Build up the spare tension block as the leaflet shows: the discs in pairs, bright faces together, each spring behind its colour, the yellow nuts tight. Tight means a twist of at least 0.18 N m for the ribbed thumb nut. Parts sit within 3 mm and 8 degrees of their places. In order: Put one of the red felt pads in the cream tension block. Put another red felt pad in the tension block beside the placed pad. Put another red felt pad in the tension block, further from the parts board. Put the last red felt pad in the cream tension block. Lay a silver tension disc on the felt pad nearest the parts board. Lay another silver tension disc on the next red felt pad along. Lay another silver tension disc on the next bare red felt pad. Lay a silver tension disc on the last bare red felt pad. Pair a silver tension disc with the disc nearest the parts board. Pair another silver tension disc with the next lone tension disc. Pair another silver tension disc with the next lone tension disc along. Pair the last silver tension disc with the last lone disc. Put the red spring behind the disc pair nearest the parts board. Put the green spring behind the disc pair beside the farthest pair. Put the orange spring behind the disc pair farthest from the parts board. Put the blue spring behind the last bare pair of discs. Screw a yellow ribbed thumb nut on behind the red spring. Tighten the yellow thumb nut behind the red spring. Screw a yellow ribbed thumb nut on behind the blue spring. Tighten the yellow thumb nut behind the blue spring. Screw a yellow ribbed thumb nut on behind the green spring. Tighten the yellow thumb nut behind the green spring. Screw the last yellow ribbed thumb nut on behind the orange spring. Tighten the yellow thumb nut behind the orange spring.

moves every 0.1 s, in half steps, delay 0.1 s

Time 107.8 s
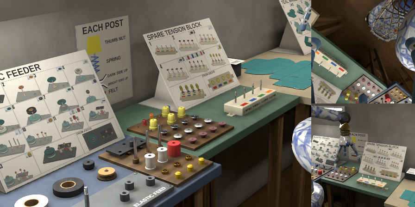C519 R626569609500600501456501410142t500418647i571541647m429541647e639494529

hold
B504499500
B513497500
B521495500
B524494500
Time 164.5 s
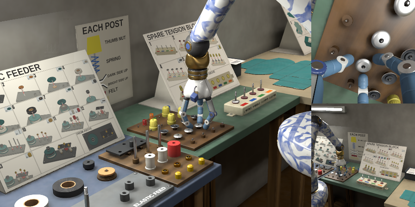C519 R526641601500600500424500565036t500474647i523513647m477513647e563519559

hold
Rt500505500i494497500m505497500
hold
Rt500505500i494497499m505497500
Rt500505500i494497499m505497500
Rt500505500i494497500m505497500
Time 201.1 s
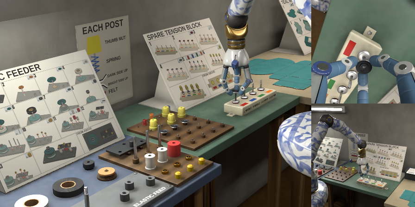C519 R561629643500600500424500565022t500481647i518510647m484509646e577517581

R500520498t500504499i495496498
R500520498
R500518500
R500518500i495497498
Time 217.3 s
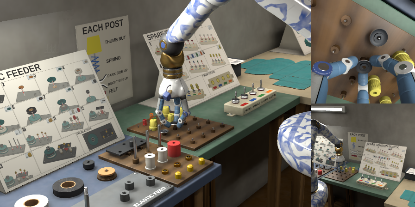C519 R507637599500600500427500568023t500481647i518510647m484509647e556525555

R509440509
R525440525
R546446541
R564464558e530474519
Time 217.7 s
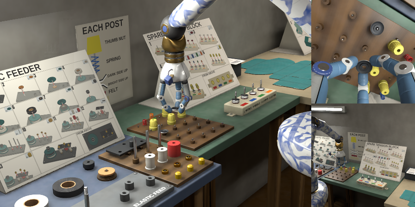C519 R511624603500600500427500568023t500481647i518510647m484509647e563518556

R575480567e527480527
R579490571498498500500e528486535
R579490571
R579492571500498498500
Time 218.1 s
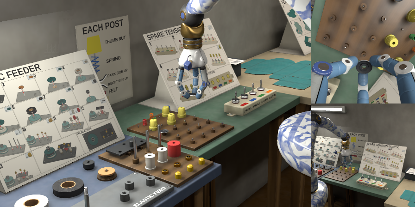C519 R528620618499600500426500568023t500481647i518510647m484509647e569514563

R579492571
R579492569500498500500
R581490571
R579490571
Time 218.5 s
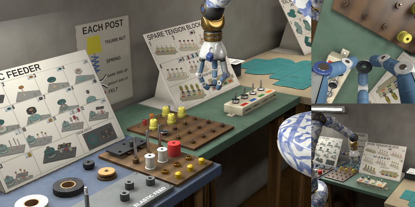C519 R545618634499600500425500567023t500481647i518510647m484509647e575513572

R579492571500498498500
R579492571
R579492571502498500500
R575492567e519514542
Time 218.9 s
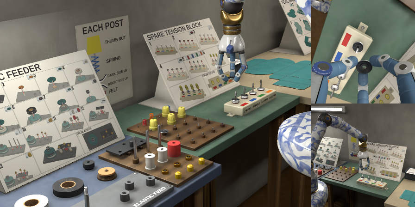C519 R562616650500600499425500566023t500481647i518510647m484509647e581515582

R567494562
R556500553
R551506546
R535518530500498500500
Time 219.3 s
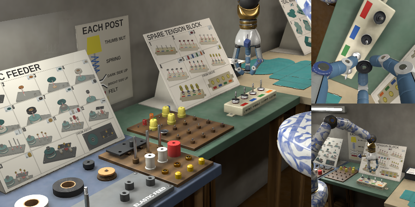C519 R576616662500600500424500565023t500481647i518510647m484509647e584519590

R518526516
R507524507
R502518502
R500510500
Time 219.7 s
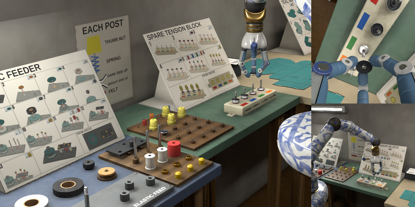C519 R580621666500600500424500565023t500481647i518510647m484509647e585522594

hold
hold
hold
Rt500505498i494496497m506497497
R500500500
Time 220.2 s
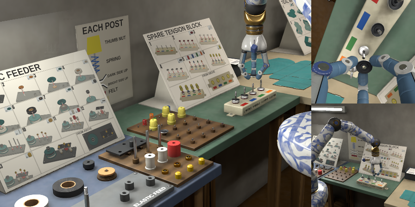C519 R580622666500600500424500565023t500481647i518510647m484509647e585522594

R500504500
R500510498
R500514498
R502518500
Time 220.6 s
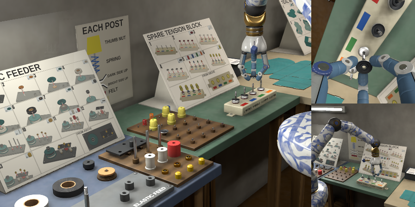C519 R580624666500600500424500565022t500481647i518510646m484509647e584522594

R502520500
R500518500
R500514500
R500510500
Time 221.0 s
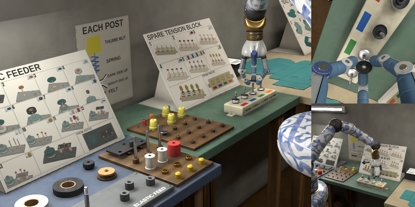C519 R580627666500600500424500565022t500481647i518510646m484509647e584524596

R500508500
R500510500
R500516500
R500518500
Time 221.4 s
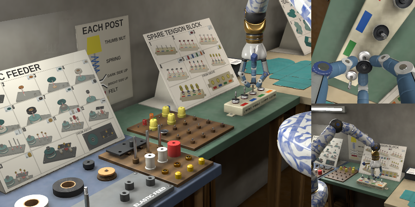C519 R580630666500600500424500565022t500481647i518510646m484509647e584525597

R500520500
R500520500
R500518500
R500516500
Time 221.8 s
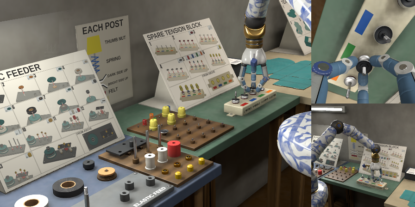C519 R580634666500600500424500565022t500481647i518510646m484509647e583527598

R500512500
hold
hold
Rt500504499i496497498m505498498
R500498498t500501499i499499499m502499499
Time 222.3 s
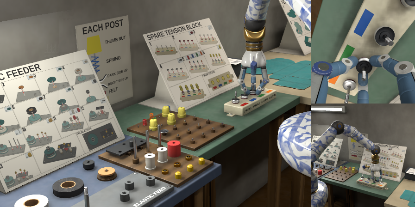C519 R580636666500600500424500565022t500481647i518510646m484509647e583528599

R500494498t500499500i501500500m499500500
R500488500t500499500i501501500m499501500
R500480500t500498500i501501500m498501500
R500472500t500497500i502501500m498501500
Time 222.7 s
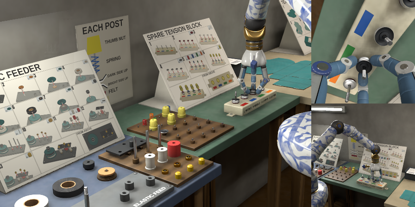C519 R580634666500600500424500565026t500480647i519511647m483510647e583526598

R500462500t500494500i505503500m495503500
R498454500i504502500
R489454491i502501500e495480475
R476456477
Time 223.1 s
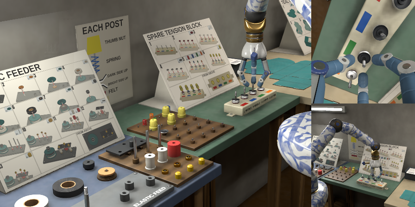C519 R580625665500600500424500565035t500474647i523513647m479512647e584522594

R458470461t500500499
R446488448
R434498440
R429504434
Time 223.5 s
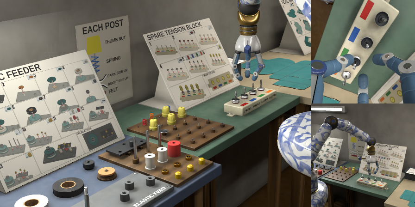C519 R570620656500600500424500565036t500474646i523513647m478513647e580517585

R425506429
R423506429
R423506429
R425508429
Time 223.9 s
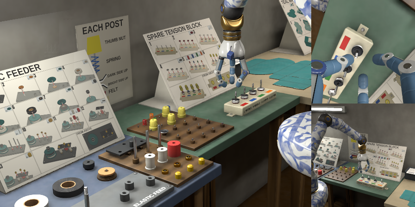C519 R555622643500600500424500565036t500474646i523513647m478513647e576515577

R423506429500500500500e471500454
R421506429
R425508429
R427508431
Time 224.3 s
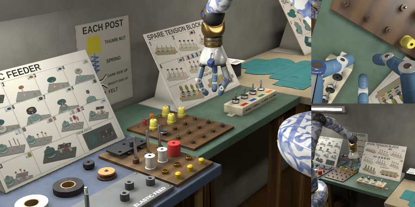C519 R536623625500600500424500565036t500474646i523513647m478513647e569515565

R425506429
R421506429
R423506431
R425508431
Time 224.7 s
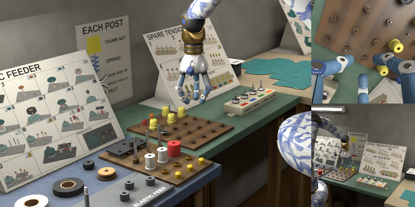C519 R520625609500600500424500565036t500474646i523513647m478513647e564517557

R429508434
R434506438e472522465
R444510447e473522469
R454516459
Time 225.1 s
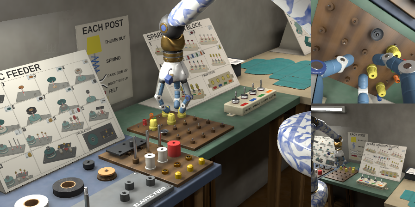C519 R505627595500600500424500565036t500474646i523513647m478513647e557522550

R471524473
R484530484
R492526495
R500518500
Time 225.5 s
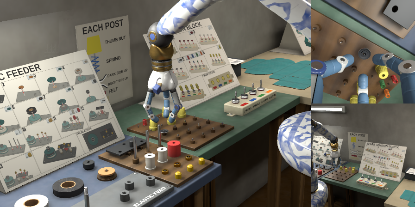C519 R499632589500600500424500565036t500474646i523513647m478513647e554526549

R502508500
hold
hold
hold
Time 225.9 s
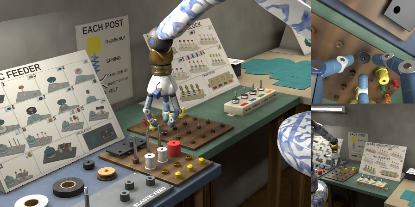C519 R499634589500600500424500565036t500474646i523513647m478513647e554526549

R500504500
R500510500
R500518502
R500524500
R500524500
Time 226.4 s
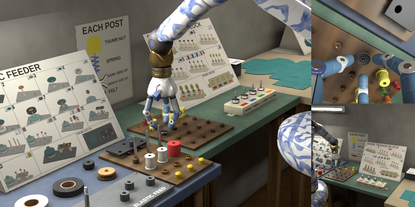C519 R499637590500600500424500565036t500474646i523513647m478513647e552528550

R500520500
R500514500
R500510500
hold
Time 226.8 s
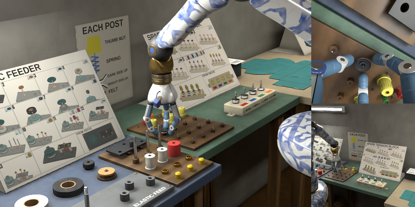C519 R499641590500600500424500565036t500474646i523513647m478513647e551530550

hold
hold
Rt500504500i496498500m505497500
hold
Rt500504500i496498500
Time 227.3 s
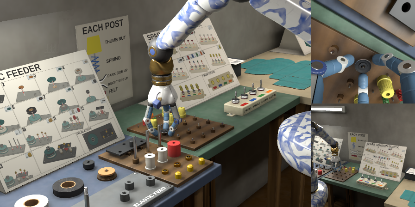C519 R499641590500600500424500565031t500477646i521512647m480511647e551530550

Rt500504500i496497500m505497500
Rt500504500i496497500m505497500
Rt500504500i496497500m505497500
Rt500501500i497499499m503498499
Rt500504498i494497497m506496496
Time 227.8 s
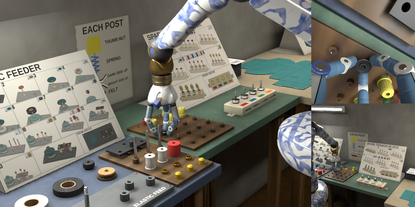C519 R499641590500600500424500565024t500480647i518510647m484509648e551530550

R500496500
R500490500m506498497
R500478500
R500466500m505499498
